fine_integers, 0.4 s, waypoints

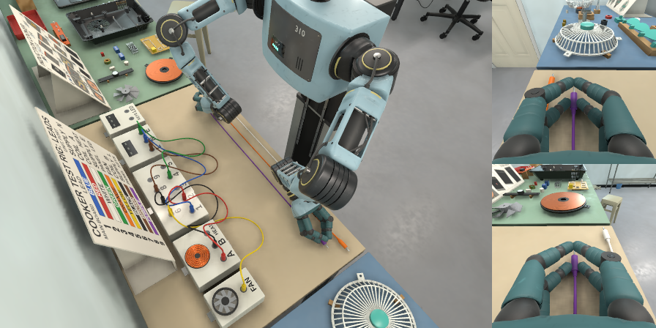R 237 -326 31, 2 -91 -42, -100 -2 0, 0, tips 18 -7 130, 19 5 131, -19 13 132, -19 -11 131. L 223 377 33, -1 91 -42, 100 1 0, 0, tips 18 6 131, 19 -7 130, -19 -12 132, -19 12 131. Base. Camera 663 572 912, -36 -48 -80, -83 55 4
23746,-32568,3108,15425,-15091,9850,0,1831,-716,13047,1857,519,13101,-1857,1278,13155,-1857,-1054,13119,22340,37724,3279,-15161,-15285,-9591,0,1833,603,13054,1857,-670,13039,-1857,-1192,13174,-1857,1153,13119,0,0,0

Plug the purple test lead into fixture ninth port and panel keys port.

23818,-32268,7067,15415,-15106,9880,0,1823,-336,12903,1857,-60,12854,-1857,472,12859,-1857,-209,12808,22647,37356,7610,-15145,-15291,-9613,0,1832,357,12947,1857,-176,12884,-1857,-343,12887,-1857,432,12825,-7,-9,-1
